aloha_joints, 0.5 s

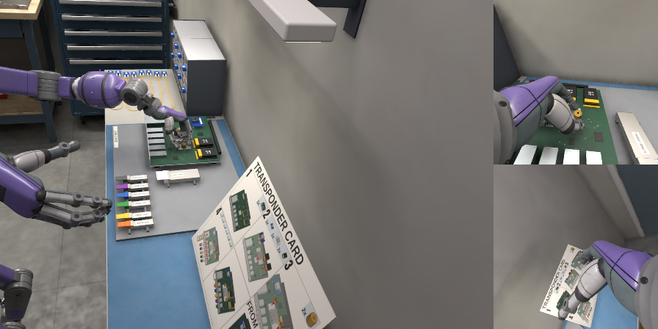R joints 38 75 41 139 -115 95 -42, 421 -356 414, 86 43 -27, 35 -89 -30, 96, tips 15 -12 123, 21 106 124, 4 106 125, -13 107 122. L joints 70 45 -43 86 54 -48 58, 653 210 52, 19 -57 -80, -95 -32 0, 12, tips 15 -27 124, 15 -66 125, 7 -44 75, -10 -40 66. Torso joints 439. Base. Camera 487 -845 815, 28 74 -61, 96 -27 11
[1.223, 0.790, -0.747, 1.497, 0.936, -0.834, 1.018, 0.13, 0.015, -0.027, 0.124, 0.015, -0.066, 0.125, 0.007, -0.044, 0.075, -0.010, -0.040, 0.066, 0.671, 1.306, 0.712, 2.423, -1.999, 1.661, -0.739, 1.00, 0.015, -0.012, 0.123, 0.021, 0.106, 0.124, 0.004, 0.106, 0.125, -0.013, 0.107, 0.122, 0.439, 0.000, 0.000, 0.000]

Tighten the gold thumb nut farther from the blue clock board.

[1.235, 0.789, -0.751, 1.467, 0.996, -0.823, 0.943, 0.00, 0.016, -0.040, 0.122, 0.017, -0.053, 0.123, 0.007, -0.044, 0.073, -0.010, -0.040, 0.065, 0.670, 1.306, 0.712, 2.423, -1.999, 1.661, -0.739, 1.00, 0.015, -0.012, 0.123, 0.021, 0.106, 0.124, 0.004, 0.106, 0.125, -0.013, 0.107, 0.122, 0.439, 0.000, 0.000, 0.000]
